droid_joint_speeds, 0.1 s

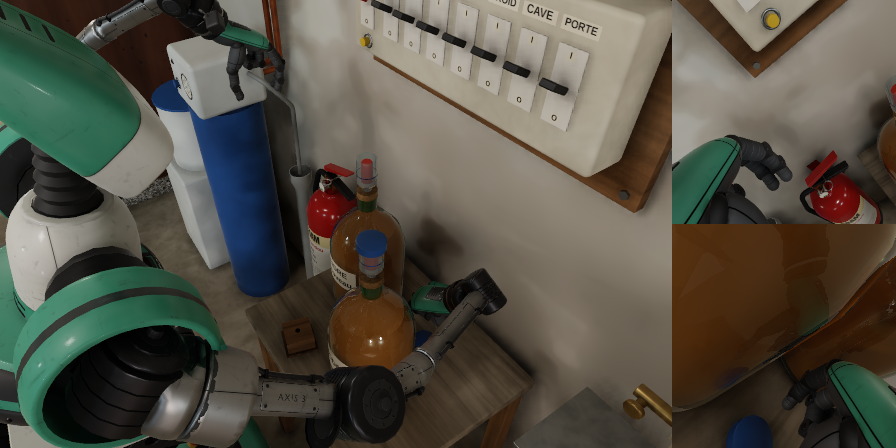R joints 62 19 -46 50 81 -79 -99, 589 -115 57, 11 3 -99, -32 95 -1, 40, tips 15 9 124, 15 84 125, 6 43 74, -10 40 66, -22 39 59. L joints 135 78 -86 126 89 -90 47, 450 267 489, -1 0 -100, -100 -1 1, 60, tips 15 -9 124, 24 -84 125, 6 -85 125, -10 -40 66, -21 -39 59. Torso joints 162. Base. Camera 125 -577 935, 36 65 -67, 85 -53 -5

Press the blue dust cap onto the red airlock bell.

[0.00, 0.00, 0.00, 0.00, 0.00, 0.00, 0.00, 0.59, 0.000, 0.000, 0.000, 0.000, 0.000, 0.000, 0.000, 0.000, 0.000, 0.000, 0.000, 0.000, 0.000, 0.000, 0.000, 0.00, 0.00, 0.00, 0.00, 0.00, 0.00, 0.00, 0.37, 0.000, 0.000, 0.000, 0.000, 0.000, 0.000, 0.000, 0.000, 0.000, 0.000, 0.000, 0.000, 0.000, 0.000, 0.000, 0.000, 0.000, 0.000, 0.00]
